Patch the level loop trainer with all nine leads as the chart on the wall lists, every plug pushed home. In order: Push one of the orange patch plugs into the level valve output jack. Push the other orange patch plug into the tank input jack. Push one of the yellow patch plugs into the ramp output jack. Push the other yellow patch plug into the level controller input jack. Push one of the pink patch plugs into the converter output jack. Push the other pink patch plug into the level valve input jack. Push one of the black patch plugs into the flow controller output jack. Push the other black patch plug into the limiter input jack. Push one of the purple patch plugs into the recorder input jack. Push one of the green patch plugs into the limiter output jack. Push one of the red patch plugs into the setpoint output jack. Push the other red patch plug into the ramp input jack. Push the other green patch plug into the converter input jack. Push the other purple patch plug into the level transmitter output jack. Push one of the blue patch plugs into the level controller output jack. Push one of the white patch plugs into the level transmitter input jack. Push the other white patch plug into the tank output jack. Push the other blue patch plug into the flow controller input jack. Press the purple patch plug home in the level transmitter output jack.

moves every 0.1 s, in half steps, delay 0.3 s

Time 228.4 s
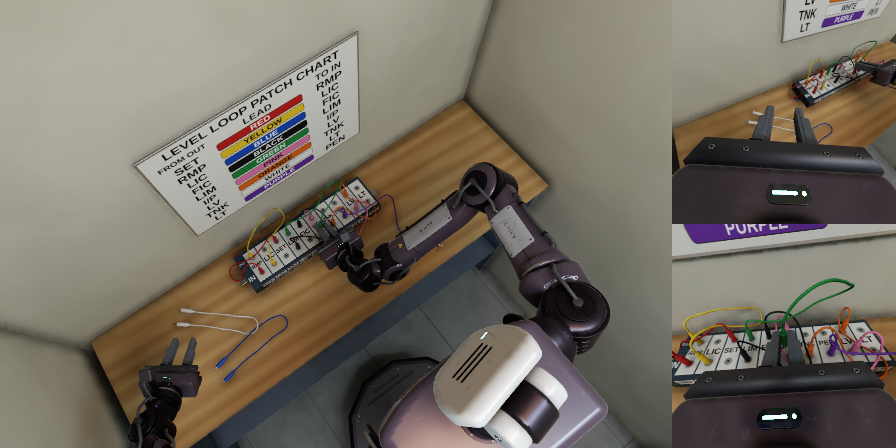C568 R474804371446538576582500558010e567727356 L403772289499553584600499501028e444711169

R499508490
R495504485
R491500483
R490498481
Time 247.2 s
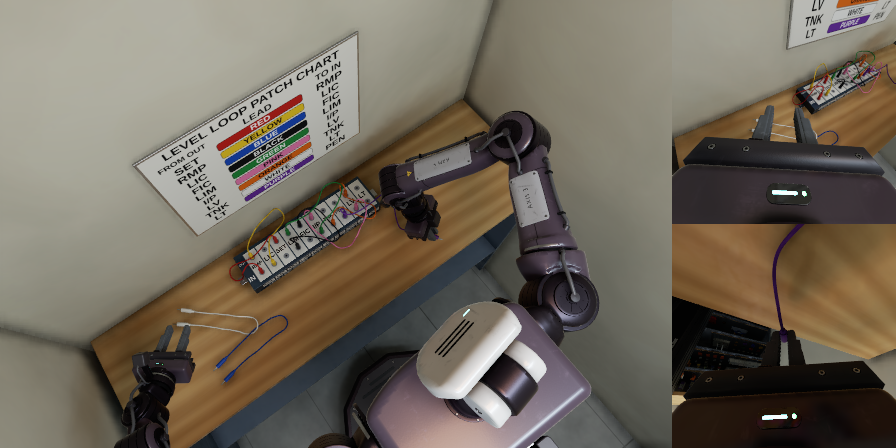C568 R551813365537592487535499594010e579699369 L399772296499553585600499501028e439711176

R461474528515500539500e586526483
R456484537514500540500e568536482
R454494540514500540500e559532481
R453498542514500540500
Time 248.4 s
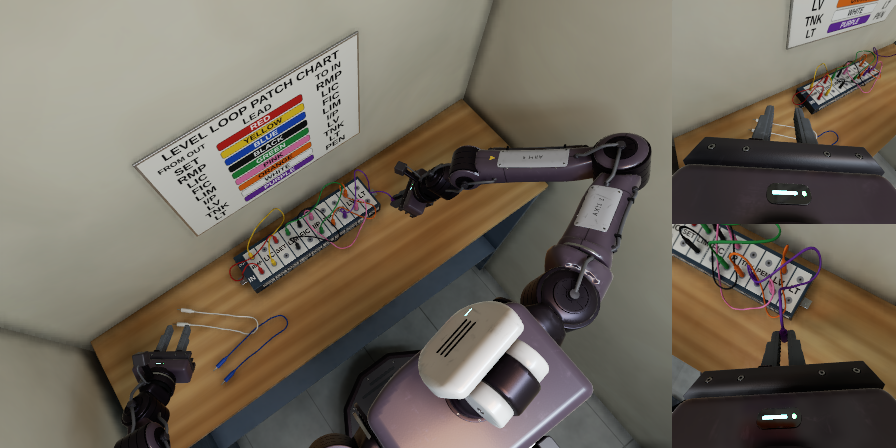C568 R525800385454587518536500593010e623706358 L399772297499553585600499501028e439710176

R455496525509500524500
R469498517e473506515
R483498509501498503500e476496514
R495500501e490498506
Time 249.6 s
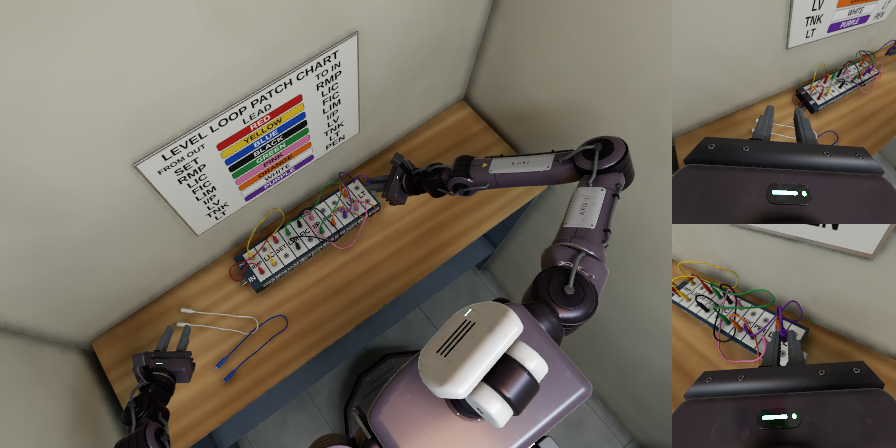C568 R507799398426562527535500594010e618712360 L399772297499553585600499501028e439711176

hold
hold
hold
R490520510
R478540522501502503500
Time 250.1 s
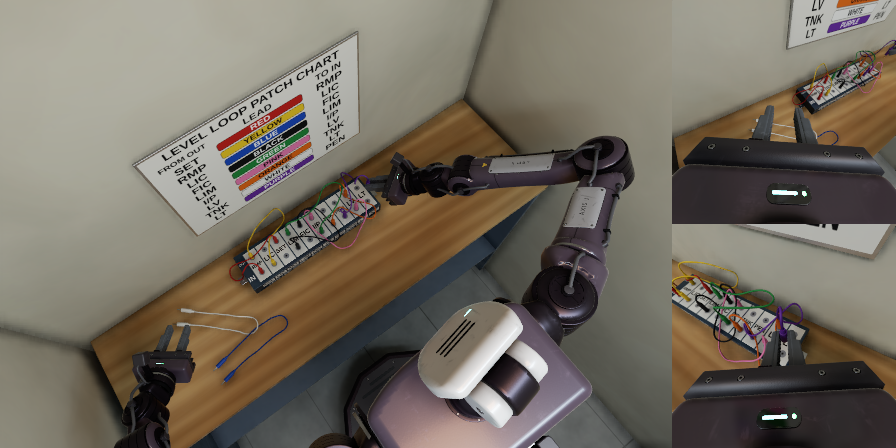C568 R507799398426562527535500594010e618712360 L399772297499553585600499501028e439711176

R473546526
R475544527
R478536522
R485528514
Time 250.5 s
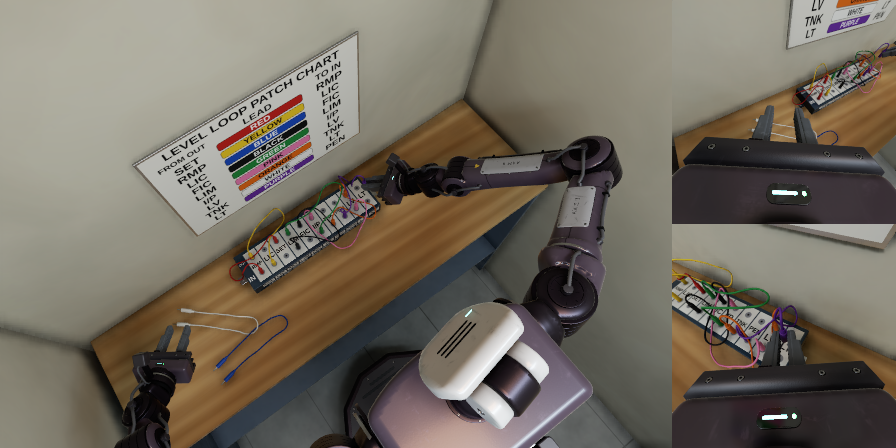C568 R504805401426561528536500593010e613714362 L399772296499553585600499501028e439711176

R494518506
R502510501
R504510500
R503512499
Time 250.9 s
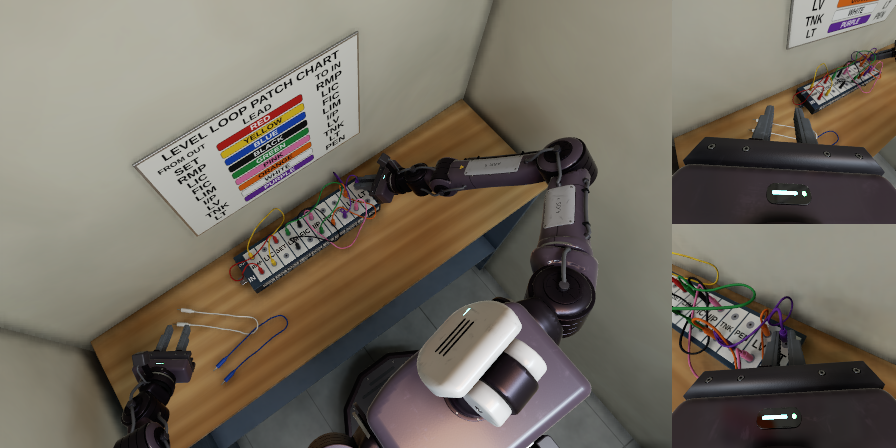C568 R499813406426561528536500593010e605720365 L399772297499553585600499501028e439711176

R503514499
R504518498
R504516498
hold
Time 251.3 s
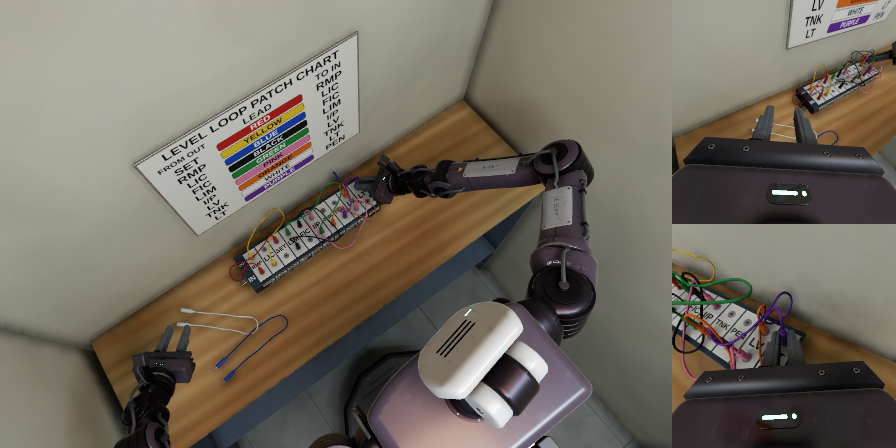C568 R499815406426561529536500593010e603721365 L399772296499553585600500501028e439711176

hold
R505518496
R506526497
R507530495
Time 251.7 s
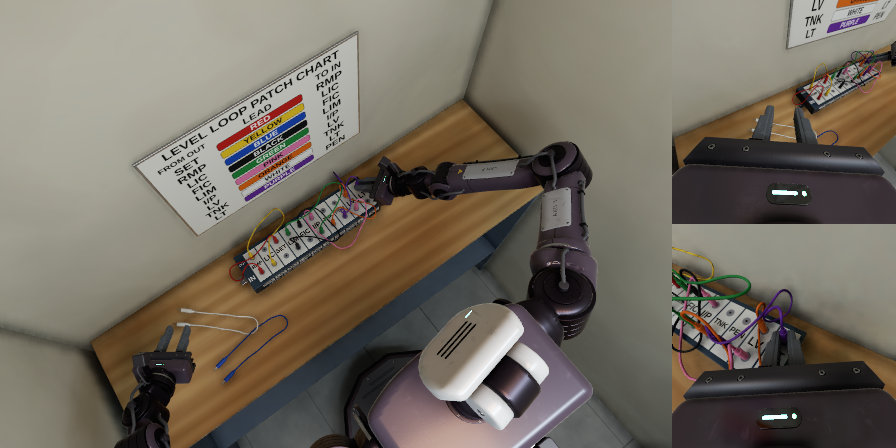C568 R500816406425560529536500593010e603722365 L399772296499553585600499501028e439711176

R507530495
R507528495
R510528494
R507528495
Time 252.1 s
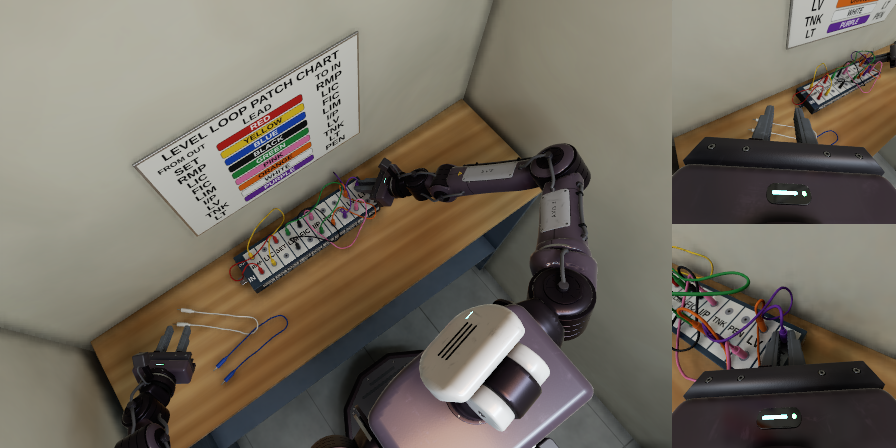C568 R499817406425559529536500593010e602724364 L399772296499553585600500501028e439711176

R504526498
R504518498
R504510498
R504508498
hold
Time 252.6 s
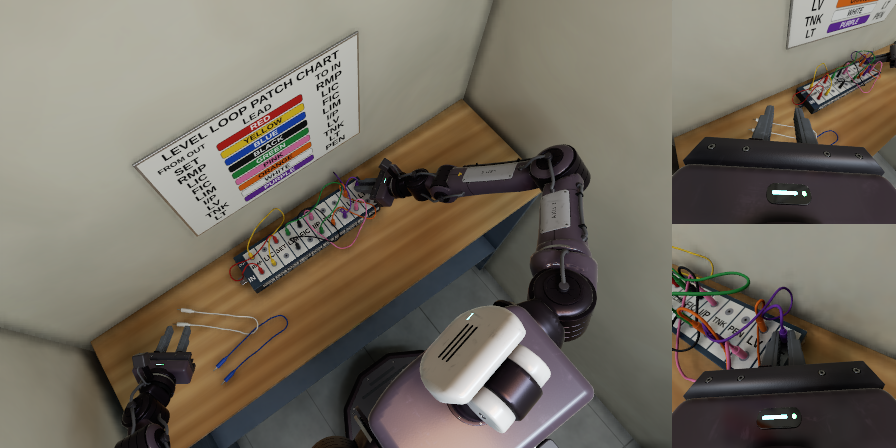C568 R499817406424558529536500593010e602724364 L399772296499553585600499501028e439711176

hold
hold
R506518497
R508528493
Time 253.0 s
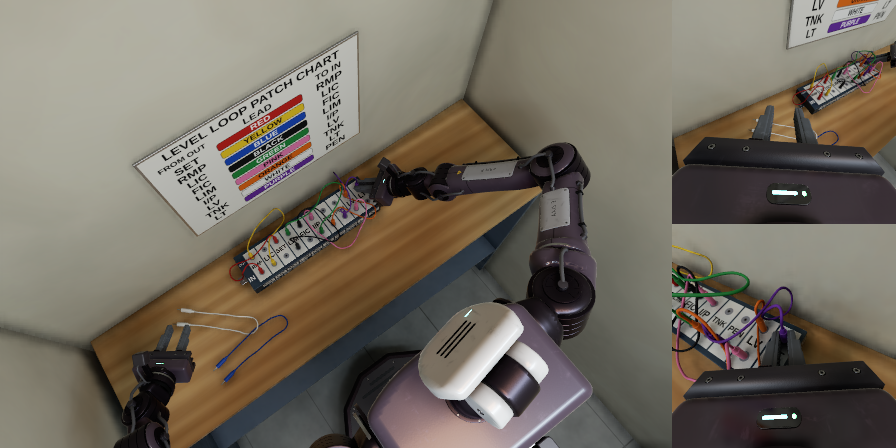C568 R499817406425560529536500593010e602723364 L399772297499553585600499501028e439711176

R510530494
R510532494
R511534493497498494500
R513534494
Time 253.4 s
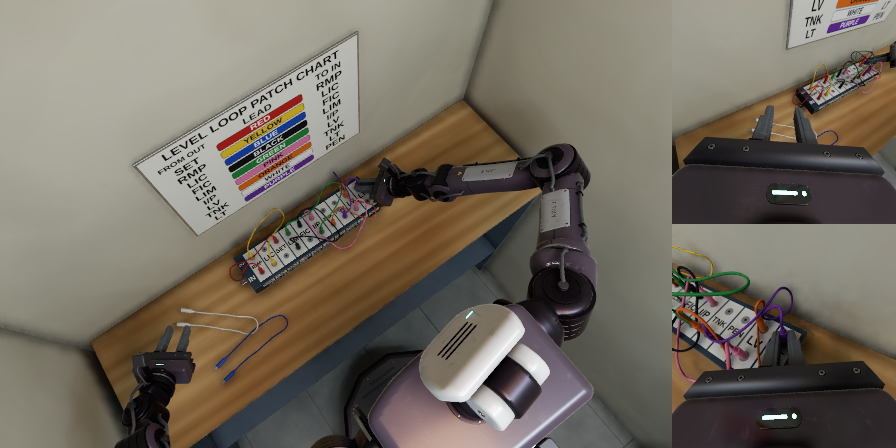C568 R499817406424559529536500593010e602724364 L399772296499553585600500501028e439711176

R507534495495500488500
R505532496493500484500
R504522498495500488500
R505514499497500494500e494494503
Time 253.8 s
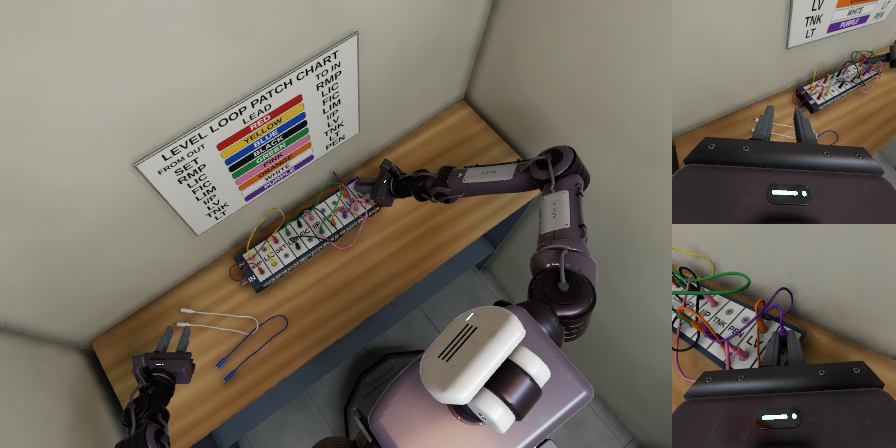C568 R499817406423557529535500594010e602725364 L399772296499553585600499501028e439711176

R506512497498500496500e494496503
hold
hold
R504504498500500500500 L511504497494500506500
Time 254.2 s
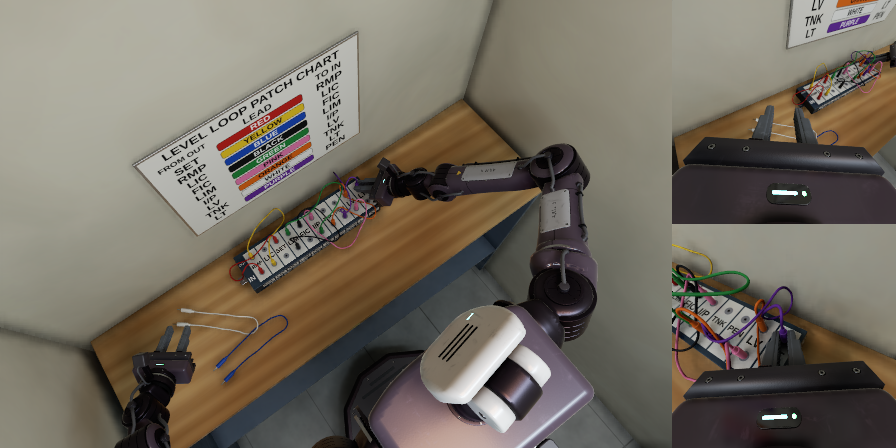C568 R499817406425560529536500593010e602723365 L399772296499553585600499501028e439711176

R503498499500500500511 L518512497487500511500
R503496499500500500500 L522520494476500521500
L522528490468502528500
R511486497 L520532489464504530500
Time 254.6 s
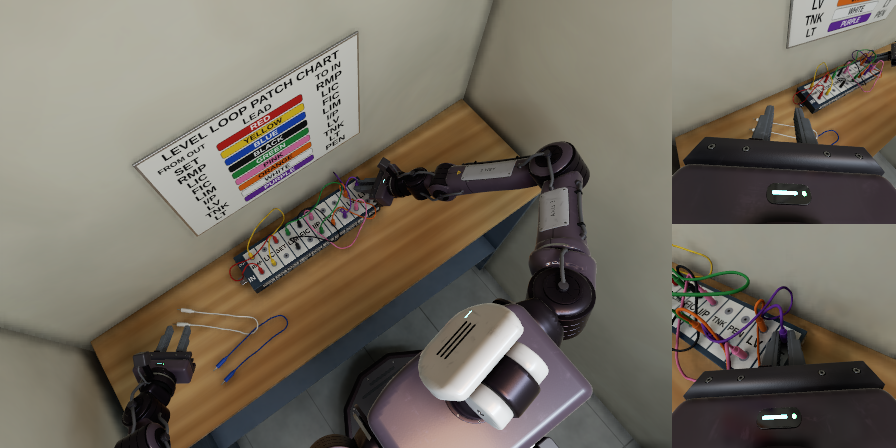C568 R499817406425560529536500593010e602723365 L399772296499554584600500501028e439711176

R523472492 L516532488462504529500
R544444484 L517534487461504528500
R571410474502500504519 L519530483461506528500
R588388472503500506500 L523528481460508525500
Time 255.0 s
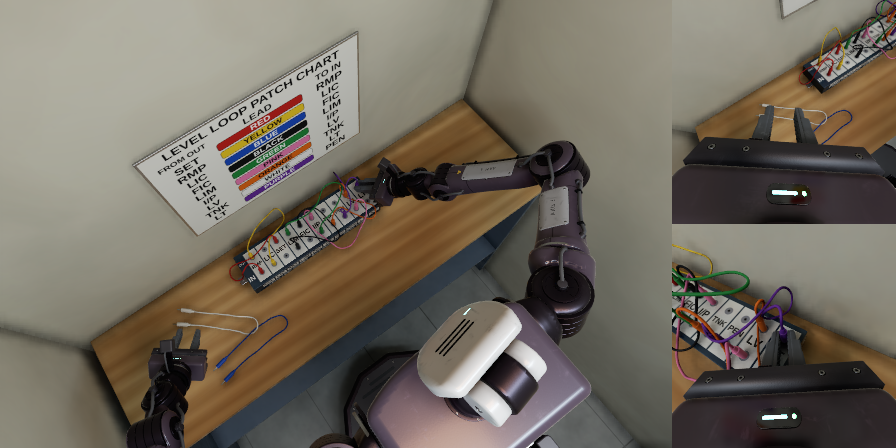C568 R499817406425560529536500593010e603723365 L403778295489568573599517498028e438710177

R589404473500500504500 L518532485457508522500
R579408488500498504500 L506538494456508521500
R575408497500498504500 L500540496457508519500e448482602
R577406498501498505500 L502538492456508516500
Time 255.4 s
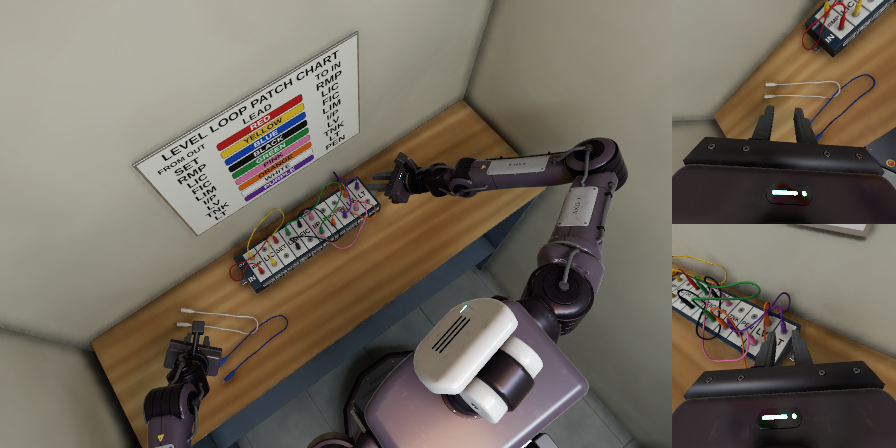C568 R509805402425560529536499593022e620714359 L405786293476583551592536486028e430708186

R584402495501498505500 L505532487454508515500
R590404492501498505500 L510532483454510512500
R590416492501498505500e553510413 L509530484455510511500
R584464495e535512432 L508532486454508508500e496500631
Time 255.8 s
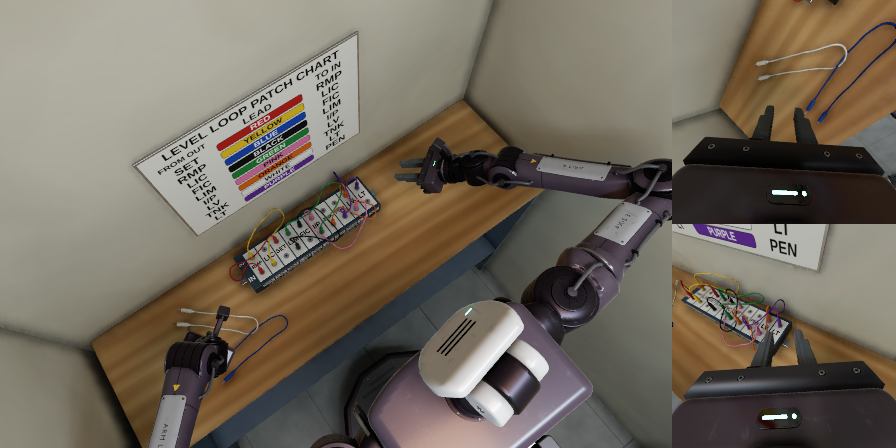C568 R527784400423557529536500593029e641708343 L407794291465590524585542468028e420704207

R571512497501498503500 L506534490454508508500e510492635
R548530500 L503534490453508505500e522492638
R526524499 L503530490452508503500e534500633
R514514496 L504530489452508500500e545512625
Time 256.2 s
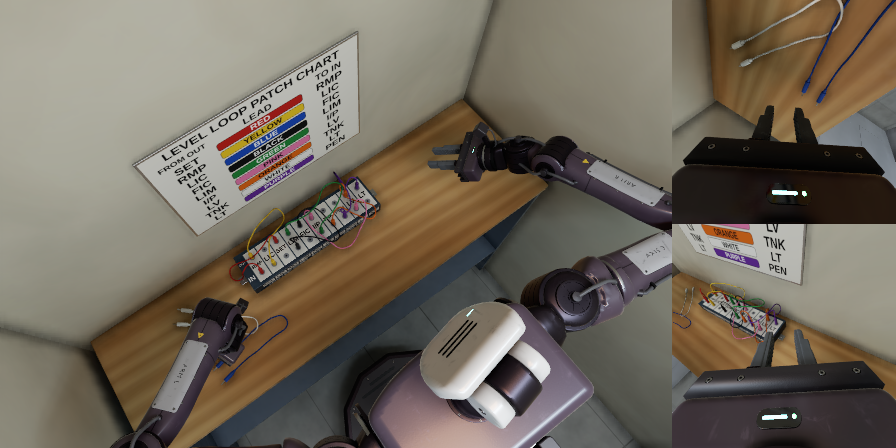C568 R546766398421553529535500594029e653709323 L408801288456590496578535448028e417704233

L503532488454506499500e552524613
L503528490468504500500e547526583
L504524493480502498500e533528551
L500518496489502498500
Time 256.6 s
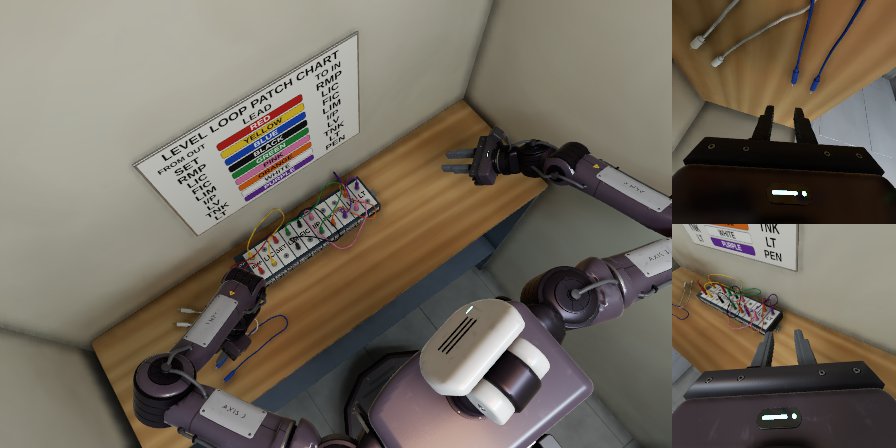C568 R555772399420553529534500594029e654709320 L409809286452580463572513432028e424703262

L499510495
R499498497
hold
hold
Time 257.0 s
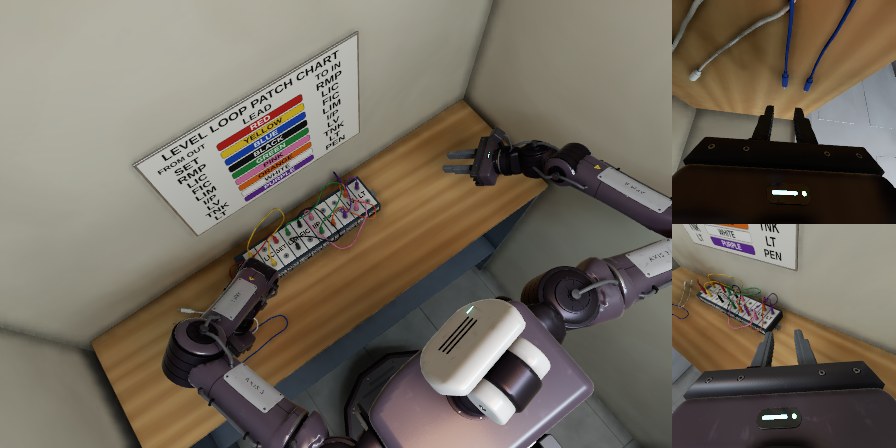C568 R556772398420553529534500594029e654709319 L410814285451572451571500430028e431709274

hold
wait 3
R497498494 L498500496
R497496494 L496500495
hold
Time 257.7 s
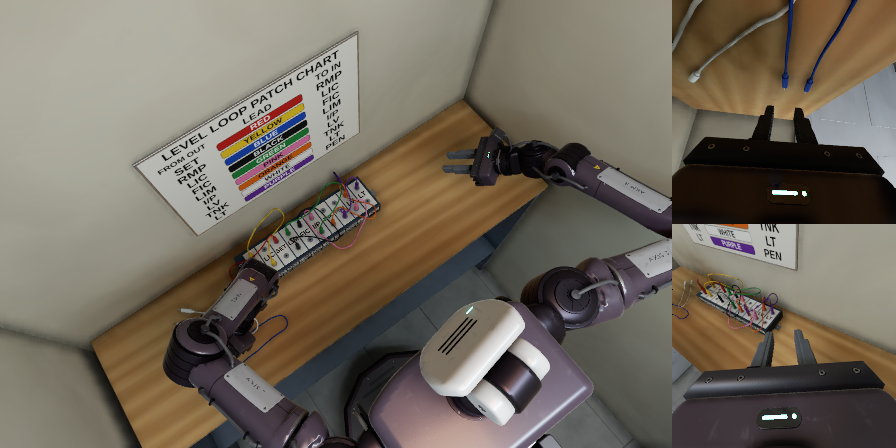C568 R556772398420553529534500594029e654709320 L410815284451572451571500429028e431709274

R499498497
hold
L501500498500500500493
L499516495500496500500
L494536490500494500500
L493550489500496500500
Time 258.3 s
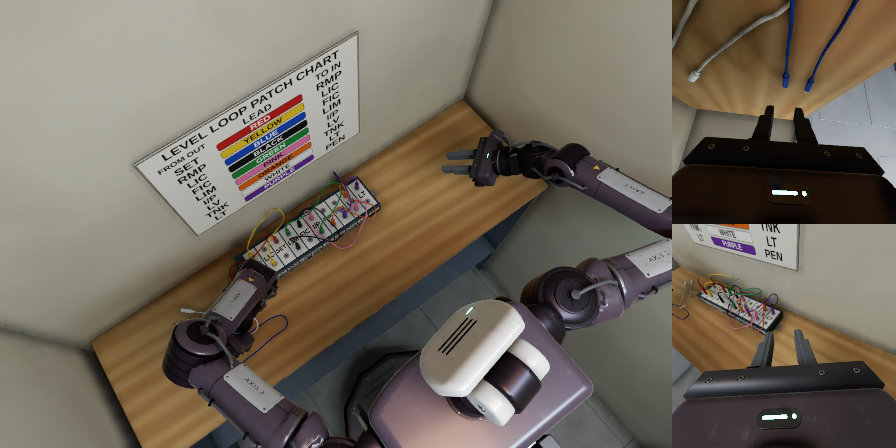C568 R555772398420553529534500594029e654709320 L409815284451572451571500429028e431709274

L497556494503498499500
L499548497
L499532497
L501516498500500500500
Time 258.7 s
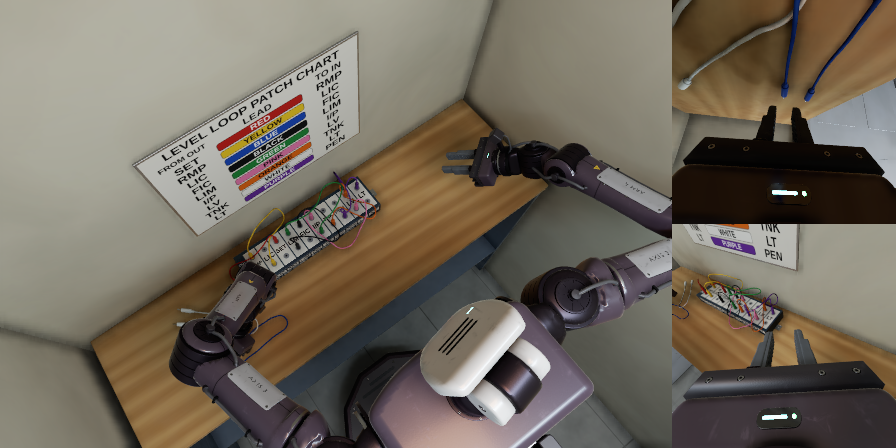C568 R555772398420553529534500594029e654709320 L408822283453572449573500432021e433714275

hold
hold
L501506498501500498478
hold
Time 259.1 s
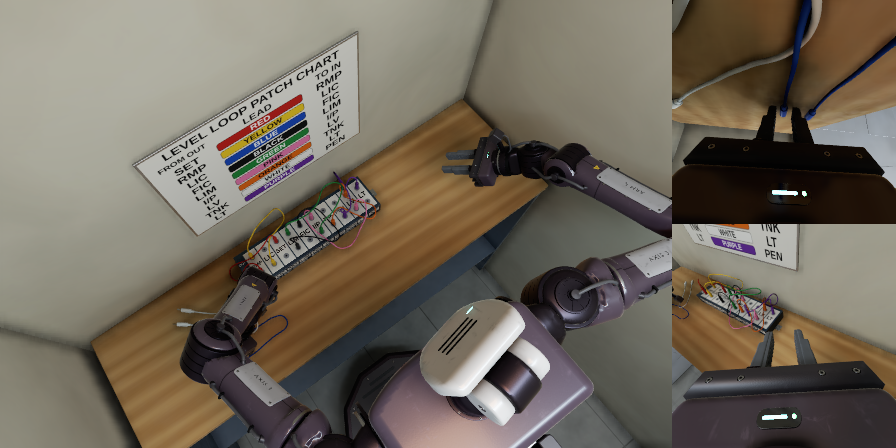C568 R555772398420553529534500594029e654709320 L408829283453572449573500432021e435720276

hold
hold
hold
hold
hold
